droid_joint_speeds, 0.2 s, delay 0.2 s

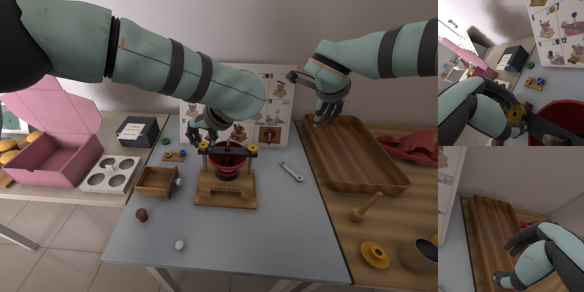R joints 134 57 -128 91 -114 87 -96, 601 -278 201, 0 0 -100, 54 -84 0, 34, tips 13 16 104, 20 63 105, 5 63 105. L joints 133 27 -114 86 135 -105 168, 535 45 174, 1 1 -100, -50 -86 -1, 22, tips 13 -22 104, 20 -56 105, 6 -56 105. Torso joints 197. Base. Camera 180 0 502, 73 1 -68, 1 -100 0

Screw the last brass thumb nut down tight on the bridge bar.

[0.01, 0.01, 0.00, 0.00, 0.00, 0.00, 0.00, 0.57, 0.000, 0.000, 0.000, 0.000, 0.000, 0.000, 0.000, 0.000, 0.000, -0.55, 0.71, 0.68, 0.69, -1.28, 0.52, -1.59, 0.91, 0.002, -0.013, -0.006, 0.002, 0.012, -0.003, -0.004, 0.009, -0.007, -0.002, 0.000, 0.000, 0.00]
